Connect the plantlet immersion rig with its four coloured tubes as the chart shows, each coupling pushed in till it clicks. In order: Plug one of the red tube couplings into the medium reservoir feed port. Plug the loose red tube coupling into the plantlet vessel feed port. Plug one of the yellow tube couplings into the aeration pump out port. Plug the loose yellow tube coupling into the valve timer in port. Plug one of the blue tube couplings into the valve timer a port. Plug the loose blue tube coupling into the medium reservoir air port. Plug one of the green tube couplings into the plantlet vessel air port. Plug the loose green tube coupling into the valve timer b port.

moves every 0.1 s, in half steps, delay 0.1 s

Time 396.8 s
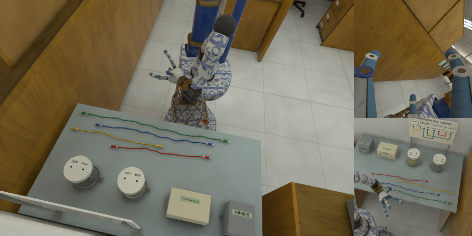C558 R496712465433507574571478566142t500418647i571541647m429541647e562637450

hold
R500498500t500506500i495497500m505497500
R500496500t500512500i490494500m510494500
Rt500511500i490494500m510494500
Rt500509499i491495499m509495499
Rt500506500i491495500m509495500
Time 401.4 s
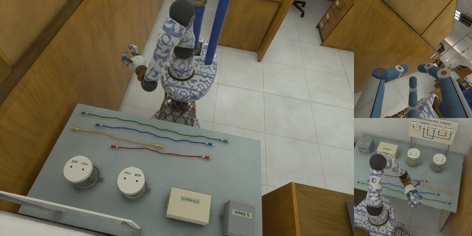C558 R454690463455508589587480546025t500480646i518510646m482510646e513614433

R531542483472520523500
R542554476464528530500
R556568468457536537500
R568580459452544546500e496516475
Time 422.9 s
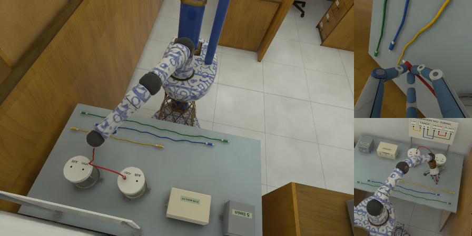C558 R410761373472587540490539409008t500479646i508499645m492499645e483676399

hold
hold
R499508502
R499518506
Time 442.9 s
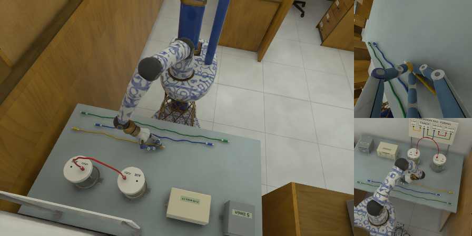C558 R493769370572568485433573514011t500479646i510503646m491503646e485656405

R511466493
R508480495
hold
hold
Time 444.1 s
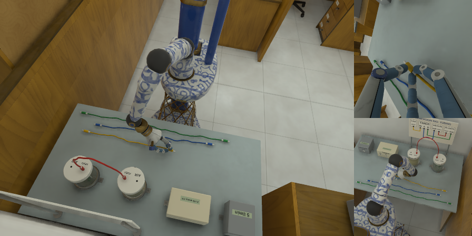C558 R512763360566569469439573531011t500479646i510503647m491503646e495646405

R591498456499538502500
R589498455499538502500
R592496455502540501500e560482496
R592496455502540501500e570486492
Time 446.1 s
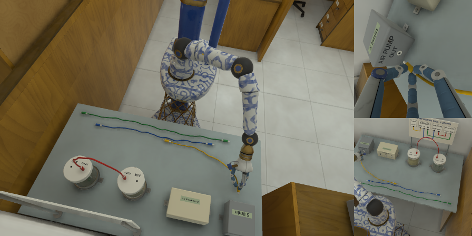C558 R596764315490574433511568573011t500479646i510503647m491503646e586667420

R509512473e485532475
R500510484498502499500e489518484
Re493506491
hold
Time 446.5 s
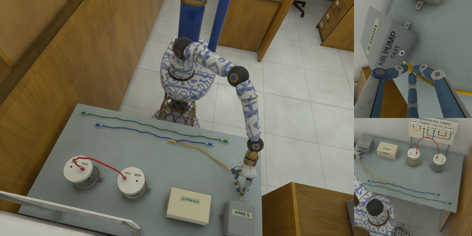C558 R598767310486573433514568572011t500479646i510503647m491503646e582674414

R500498500
hold
hold
R494500499500502500500
R489500498500504500500
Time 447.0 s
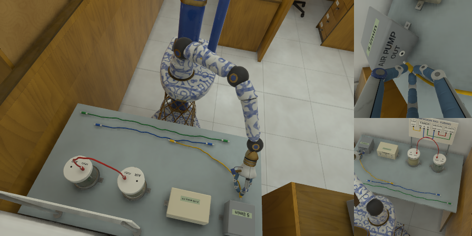C558 R598767309486573433515568572011t500479646i510503647m491503646e582674414

R488500497500506500500
R488500497500506500500
hold
R496500500500502500500
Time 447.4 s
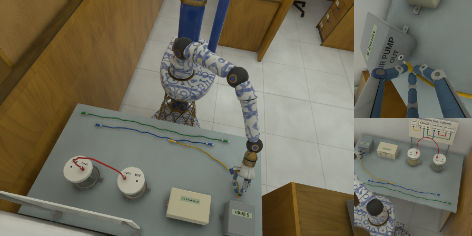C558 R596767309484573434517568571011t500479646i510503647m491503646e582675414

hold
hold
R499498497e489498487
R498498492e483498485
R495498488503500499500
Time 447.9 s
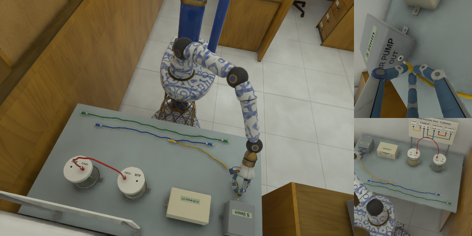C558 R596767309483573434517568571011t500479646i510503647m491503646e581675413

R496498491
R496498491
R496500491
R497502489e485506486
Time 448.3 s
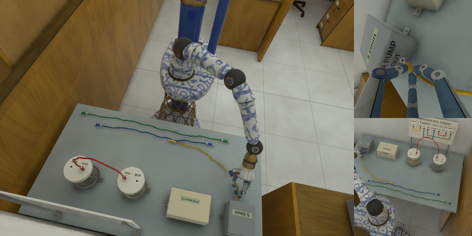C558 R595767306484574435517567572011t500479646i510503647m491503646e578675410

R500502488e485508486
R500500488e487508487
R497498489e489506491
R495496488e486504489
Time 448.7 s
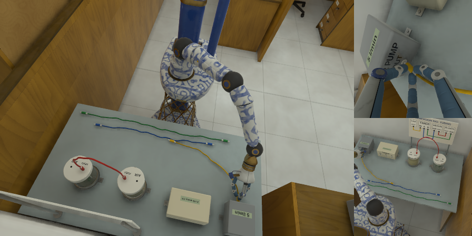C558 R595767304484574435518567572011t500479646i510504647m491504646e575677408

R495494485e486504492
Re491504492
hold
hold
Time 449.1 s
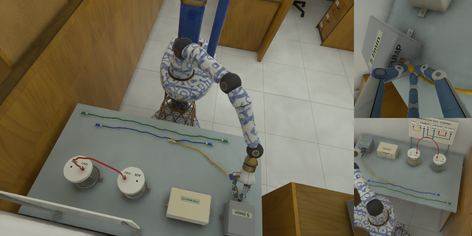C558 R595766303484574435518567572013t500479646i511506647m492506646e573677406

hold
R497502493
R498502492497498501500
R500502493486498503500
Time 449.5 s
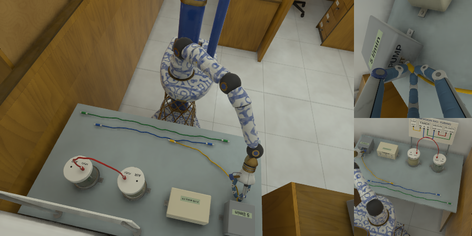C558 R595766302484574435517567572013t500479646i511506647m492507646e573677406

R500502496478500506500
R501502498473500507500
R501502498471500506500
R503504499470500508500
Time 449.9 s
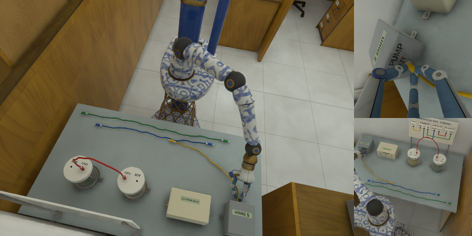C558 R595766303482563425514578562013t500479646i511507647m492507646e580680411

R504502498471500506500
R501498491481500505500
R498494485
R494492478497500501500
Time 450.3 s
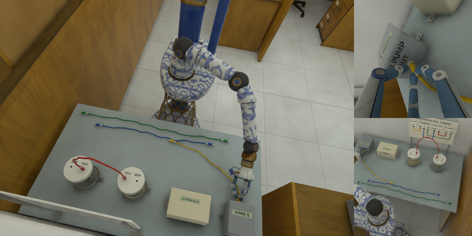C558 R595766302479550416511586549013t500479646i510508647m492507646e588689419

R492494474
hold
hold
R493498480
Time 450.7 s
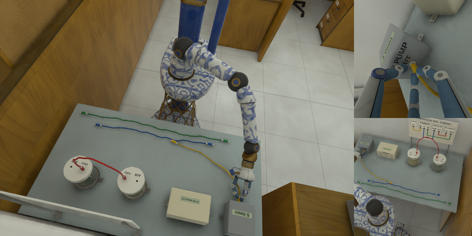C558 R595765301480551416512586549016t500479646i511511647m492509646e588688418

hold
R492500482
R495504492
R497508501
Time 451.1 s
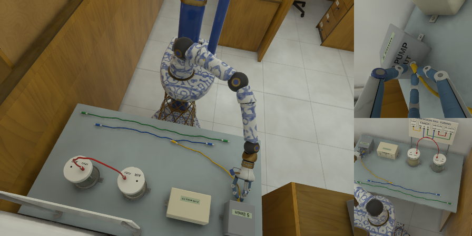C558 R595765301480551416512586549016t500479646i510511647m492509647e587688418

R497506501
Ri490496496m511496495
Ri490498496
hold
